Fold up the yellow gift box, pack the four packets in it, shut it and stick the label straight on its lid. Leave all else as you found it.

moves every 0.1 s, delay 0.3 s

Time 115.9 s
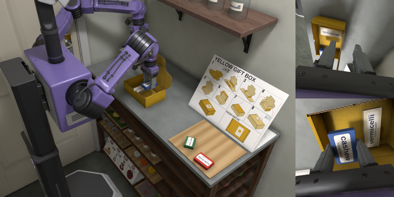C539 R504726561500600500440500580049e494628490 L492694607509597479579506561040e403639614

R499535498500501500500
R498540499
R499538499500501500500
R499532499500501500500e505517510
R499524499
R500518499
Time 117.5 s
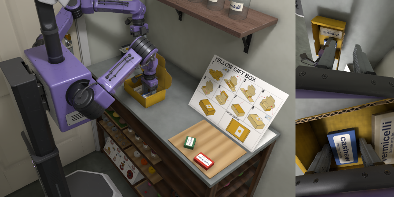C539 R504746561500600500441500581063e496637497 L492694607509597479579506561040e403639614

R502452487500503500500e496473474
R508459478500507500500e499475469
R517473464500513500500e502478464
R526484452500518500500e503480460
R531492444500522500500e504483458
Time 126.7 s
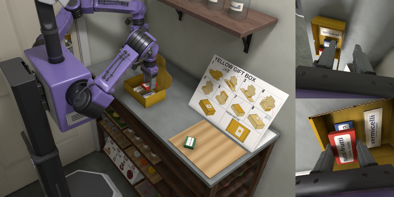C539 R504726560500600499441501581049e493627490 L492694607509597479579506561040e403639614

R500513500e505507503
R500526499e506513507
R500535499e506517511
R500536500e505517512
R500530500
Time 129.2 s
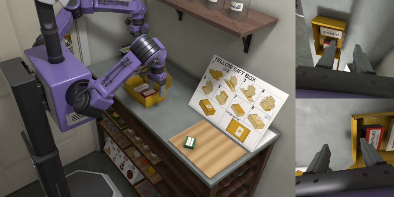C539 R515722538500600501430500571068e499623470 L492694607509597478579506561040e403639614

R535504436499488500500e505515442
R535505436499488500500e503518443
R535506436499487500500e500521444
R535506437499487500500e498523446
R536506437499487500500e495525449
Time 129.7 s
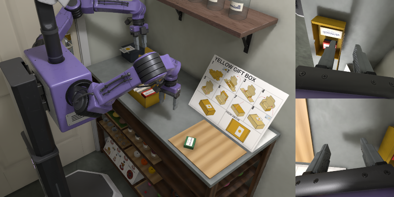C539 R529723512500600500418500558068e504626446 L492694607509597478579506561040e403639614

R536506437499488500500e493527452
R535507438499488500500e491528456
R530506445499490500500e491526463
R525505455499492500500
R516503471499495500500
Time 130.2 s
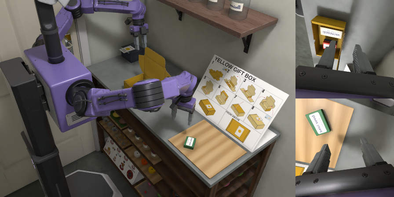C539 R543725487500600501409500542068e503635423 L492694607509597478579506561040e403639614

hold
hold
hold
hold
hold
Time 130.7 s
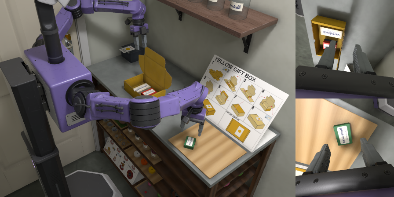C539 R551727473499600500406499534068e500644412 L492694607509597479579506561040e403639614

R501514499
R501529498500499500500
R501539498
R501540498e510515504
R500534499
R500526499
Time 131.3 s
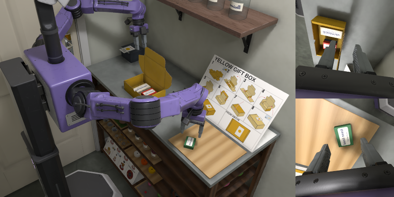C539 R551730473500600500406500533068e501644413 L492694607509597479579506561040e403639614

R500516500
R500508500
hold
R500501500500500499497
hold
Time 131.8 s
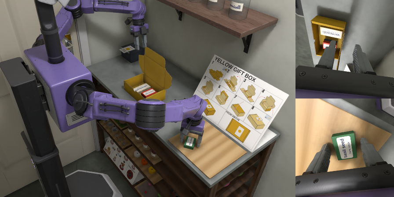C539 R551743472499600500406499533068e504649415 L492694607509597479579506561040e403639614

R499500500500500500497
hold
R500500500500500500497
hold
R500500500500500500497
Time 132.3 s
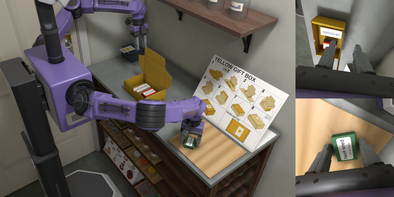C539 R551744472500600500405500533062e505649415 L492694607509597479579506561040e403639614

hold
R500499500500500500497
hold
R500500500500500500497
hold
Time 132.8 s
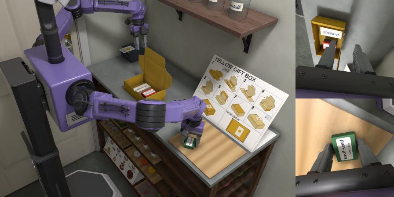C539 R551744472500600500406500533056e505649415 L492694607509597479579506561040e403639614

R500500500500500500497
hold
R500499500500500500497
hold
R499500500500500500497
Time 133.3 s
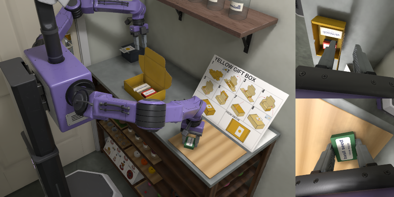C539 R551744472500600500405500533047e505649415 L492694607509597479579506561040e403639614

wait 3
R500498500
R500488500
R500475501
R498461504e490489493
R495454509500501500500e490485496
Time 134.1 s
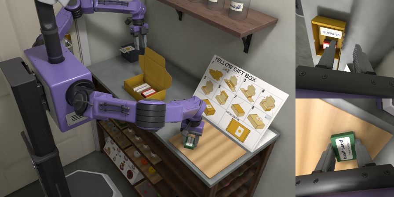C539 R551744472500600500405500533044e505649415 L492694607509597479579506561040e403639614

R488457520500503500500e493480504
R482465532500506500500e498474516
R475477544500508500500e503472528
R470487554500509500500e507471538
R466493559500510500500e508473545
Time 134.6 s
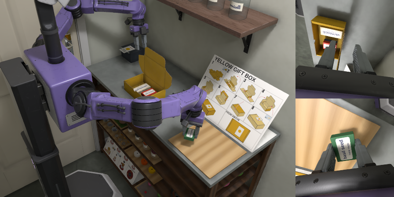C539 R550730475500600500406500534044e501644414 L492694606509597479579506561040e403639614

R464495561500510501500e508475549
R464496561500510501500e506477552
R464496562501510501500e503480554
R464497562501510500500e501482555
R464497562501510500500e498485556
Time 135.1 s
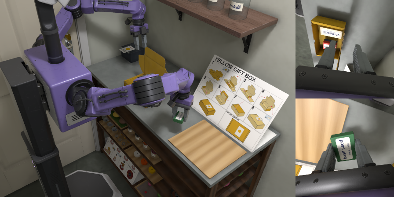C539 R538723496501600499411501545044e503632429 L492694607509597479579506561040e403639614

R464498562501510500500e496488557
R464499562501510500500e493492558
R465501563501510500500e491495558
R465503562501510500500e489499559
R464505562501510501500e487502558
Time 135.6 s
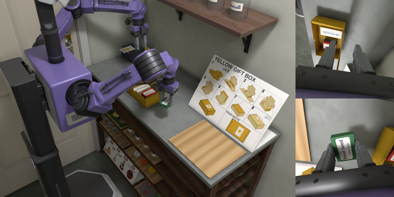C539 R524722520500600499418501558044e503625451 L492694607509597479579506561040e403639614

R464505562501511501500e485506557
R464505562501511500500e482509556
R465505563501510500500
R465506562501510500500
R466506561501510500500
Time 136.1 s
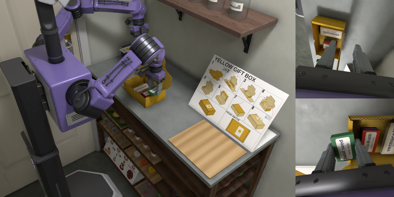C539 R510723545500600499427501569044e499624476 L492694607509597479579506561040e403639614

R470505553501509500500
R476503543501507500500
R485502527
R492500514
hold
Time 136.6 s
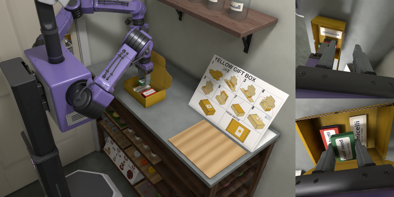C539 R496726570500600499438501578044e489630497 L492694607509597479579506561040e403639614

hold
hold
hold
R501513501e505508502
R502526501500499500500
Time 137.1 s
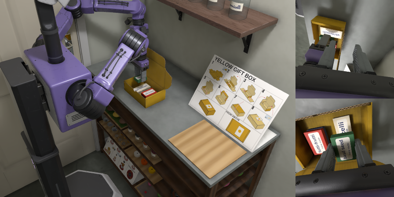C539 R492726577500600500441500581044e486633503 L492694607509597479579506561040e403639614

R502535500500498500500
R501536500
R500530500
R500523500
R500513500
R500507500501500500514
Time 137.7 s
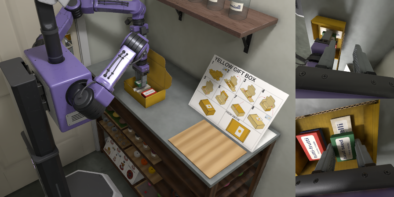C539 R492735577500600499440500580044e488638505 L492694607509597479579506561040e403639614

hold
hold
hold
R500497499
R499485499
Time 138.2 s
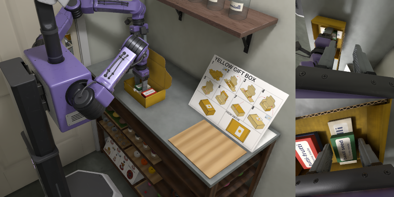C539 R492741577500600500439500579058e488641507 L492694607509597479579506561040e403639614

R498471497
R498459495e499476485
R499452491500499500497e500473480
R503456487501493500500e504474475
R507464484503487500497e510478470
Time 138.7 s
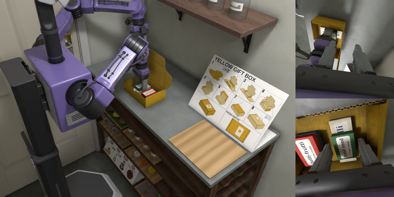C539 R492738577500600500439500580058e488638506 L492694607509597479579506561040e403639614

R512473480505482500500
R515478477506479500497
R516480474507477500500
R517481473507477500497
R517482472507477500500
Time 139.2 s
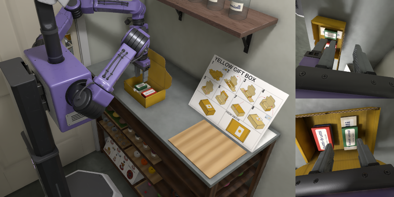C539 R494721572500600503431497572052e490628495 L492694607509597478579506561040e403639614

R517482472506477500497
R518482472506477500500e522504453
R518482473506477500497
R519481474507477500500
R520481476507477500500
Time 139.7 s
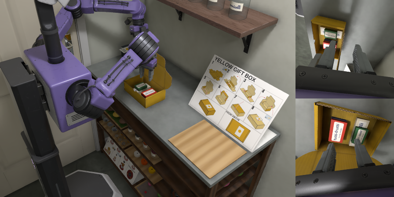C539 R501714561497599513411492546043e499625477 L492694607509597479579506561040e403639614

R522480477507477500500
R522480479506477500500
R524479482506477500500
R525479484506477500500
R526480486507477500500
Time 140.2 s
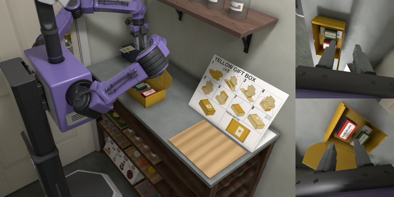C539 R509706550492597521402489513040e506628459 L492694607509597479579506561040e403639614

R527482488507478500500e510520483
R528485493507478500500
R530489499507477500500
R531494506507477500500
R531499511507477500500
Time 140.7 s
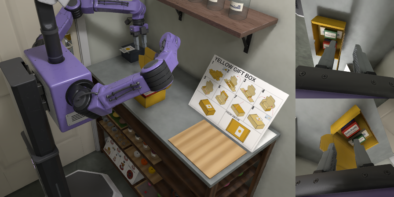C539 R519697544484595527403489480040e510635448 L492694607509597479579506561040e403639614

R530502514506479500500
R527503514506481500500
R518502510504487500500
R510501505503493500500
R503500502
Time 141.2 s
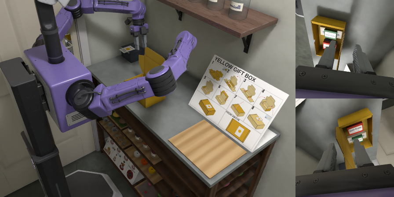C539 R531695546475592529414492449040e514642452 L492694607509597479579506561040e403639614

hold
hold
hold
R496502499501500497500 L495501498502500497500
R492505499503500495500 L491503497504500495500
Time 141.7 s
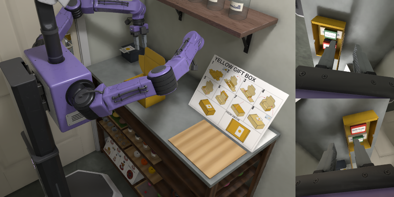C539 R536695548471591529421494439040e515645457 L492694607509597479579506561040e403639614

R489511500 L490509496
R489517504 L494516495
R492523507501499499500 L499524495501500499500
R494527509 L503529495
R494526509e504511505 L505529495
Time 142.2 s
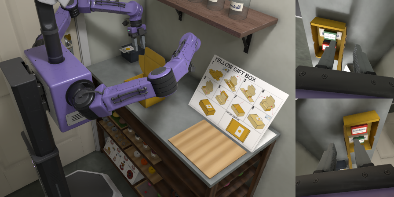C539 R534698548475591532421499439040e515645454 L489696606513597482579501561040e399638615

R493522507 L504526495
R495514505 L502518496
hold
hold
R500501500500501500494 L500501499500500500494
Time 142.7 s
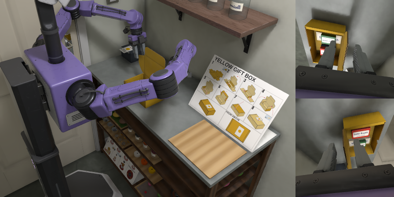C539 R531707551475591532421500439040e516648455 L491707604513598482579500561040e400641616

hold
L500500500500500500494
R499499500500500500494
L500500500500500500494
R500500500500500500494
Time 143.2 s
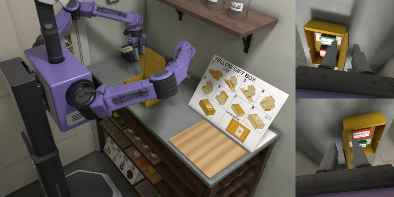C539 R531709552475591532421500439034e517649456 L491708603513598482579500561027e401642616

R500500500 L499500500500500500494
R500500500500500500494
L500499500500500500494
R500500500500500500494
L500500500500500500497
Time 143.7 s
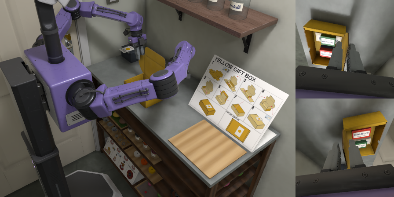C539 R530709552475591532421500439015e517649456 L491709603513598482579500561016e401642616

R500500500500500500497
L500500500500500500497
R500500500500500500497
hold
hold
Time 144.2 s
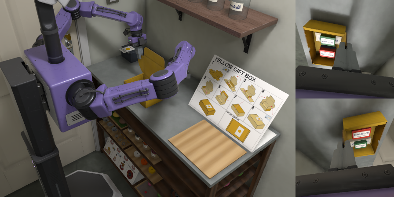C539 R530709552475591532421500439003e517649456 L491708603513598482579500561002e400642616

R500500500500501500500 L499500499500499500500
R499500499500508500500 L499500499500493500504
R498500498500516500504 L500500498500485500500e496497500
R498500498500522500500 L502500498500479500500
R500500499500524500500 L505500499500476500500
R502500500500525501500 L508500500500476500500
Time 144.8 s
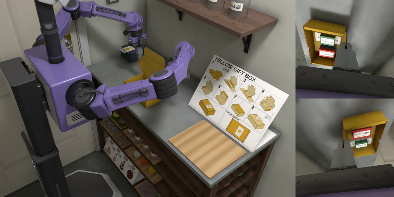C539 R530709552477591533418500443002e517649455 L491708603514598483577500564002e400641616

R503500502499525501500 L510500500499477500500
R503500503499523500500 L510500501500480500500
R503500503500519500500 L509500501500483500500
R503500503500515500500e497493500 L508500501500486500500
R503500503500514500500 L508500500500487500500
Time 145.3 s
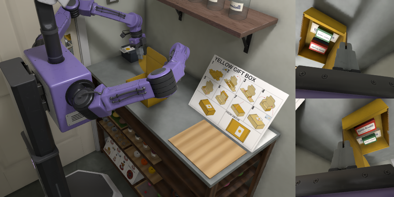C539 R531709552488591539404499473002e515644451 L493708603518598488553501585002e400638615

R503500504499517500500 L510500500500484500500
R503500504499521500500 L511500500500480500500
R502500505499524500500 L512500499500478500500e511493490
R501500506499526500500 L511500499500476500500e511493489
R499500506499526500500 L509500498500476500500
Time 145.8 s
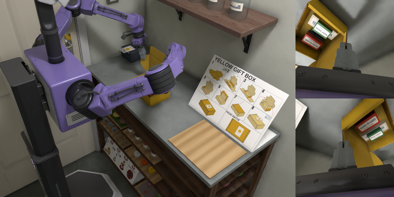C539 R532709553498592540400499497002e513640451 L496708603520598492533501594002e403636612

R497500506499525500500e487479516 L507500496500476500500
R495500505499525500500e485478517 L504500494500475500500
R493500504499525500500e483477519 L503500493500475500500
R492500504499525500500e480477522 L502500493500475500500
R492500505499525500500 L502500493501475500500
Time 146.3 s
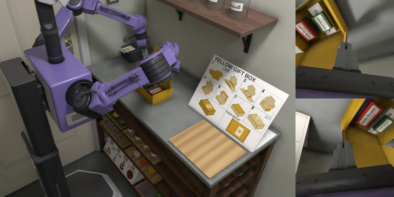C539 R532709555512592538405499532002e509632456 L500708602521598499500501600002e407632607

R492500505499524500500 L502500493501475500500
R492500505500524499500 L502500493501476500500
R490502504503523496500 L500502492502477496500
R488504502506521492500 L497503490505479491500
R485507499510517487500e446470530 L492506488508483486500e493473471
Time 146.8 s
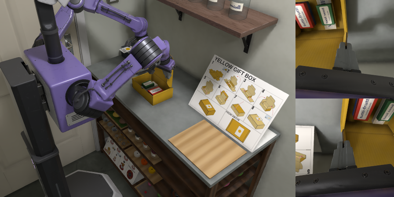C539 R529709557525592531423499563002e500622465 L501708599520598507465500594002e411626600

R484509496513512484500 L489508488511488483500e492470463
R486509494512506484500e421477541 L488508489511493483500
R488509492510501486500e425487540 L489508491510498485500
R490510490508499487500e453495525 L490508492509501487500
R491510491507498489500e488500508 L492508494508502490500
